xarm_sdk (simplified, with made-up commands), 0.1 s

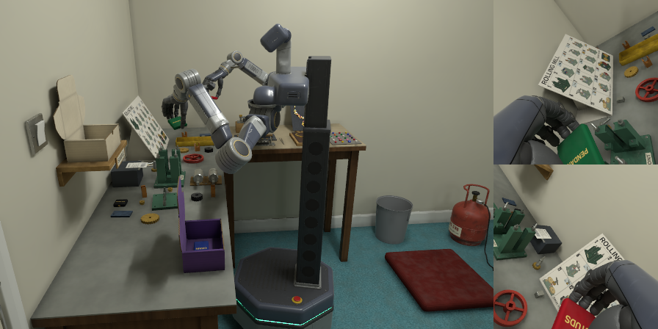R 409 -253 1097, 15 18 -97, 63 74 24, 45, tips 13 17 124, 21 76 125, 5 77 125, -12 77 122, -27 73 109. L 411 249 1097, 16 -19 -97, -62 74 -24, 65, tips 15 -7 124, 21 -87 125, 4 -87 125, -13 -84 122, -27 -83 109. Base. Camera -95 1620 1466, 16 -92 -36, -99 -17 0
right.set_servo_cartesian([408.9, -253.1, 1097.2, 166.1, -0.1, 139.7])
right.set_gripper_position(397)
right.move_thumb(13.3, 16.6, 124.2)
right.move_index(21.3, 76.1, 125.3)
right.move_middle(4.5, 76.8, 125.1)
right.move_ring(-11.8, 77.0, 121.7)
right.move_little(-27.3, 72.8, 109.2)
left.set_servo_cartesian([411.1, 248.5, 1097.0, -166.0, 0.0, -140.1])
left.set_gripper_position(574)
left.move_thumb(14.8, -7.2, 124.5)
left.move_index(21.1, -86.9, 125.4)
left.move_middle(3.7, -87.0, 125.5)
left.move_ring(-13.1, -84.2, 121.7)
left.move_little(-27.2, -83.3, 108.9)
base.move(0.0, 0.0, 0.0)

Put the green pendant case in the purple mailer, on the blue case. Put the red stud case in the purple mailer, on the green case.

right.set_servo_cartesian([407.9, -253.0, 1097.7, 166.2, 0.0, 139.7])
right.set_gripper_position(264)
right.move_thumb(14.3, 36.6, 120.2)
right.move_index(20.9, 65.1, 123.3)
right.move_middle(4.0, 70.3, 123.6)
right.move_ring(-12.3, 73.2, 121.0)
right.move_little(-27.4, 73.1, 109.2)
left.set_servo_cartesian([410.2, 248.6, 1097.5, -165.9, 0.0, -140.1])
left.set_gripper_position(443)
left.move_thumb(15.4, -27.5, 122.7)
left.move_index(20.6, -75.0, 124.7)
left.move_middle(3.9, -80.0, 124.6)
left.move_ring(-12.5, -82.5, 121.5)
left.move_little(-27.3, -84.1, 108.9)
base.move(-18.0, 40.6, 1.2)
